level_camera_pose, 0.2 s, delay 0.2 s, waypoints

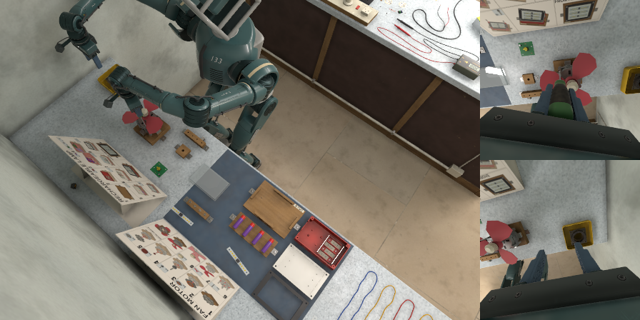R -603 1132 934, 0 100 -1, -76 1 65, 56. L -410 1173 726, 1 100 -1, -49 1 87, 29. Base. Camera 1422, 0 92 40, 100 0 0
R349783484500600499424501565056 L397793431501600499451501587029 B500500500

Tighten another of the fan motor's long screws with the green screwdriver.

R349783483500600500423500564056 L397794431500600500545500589001
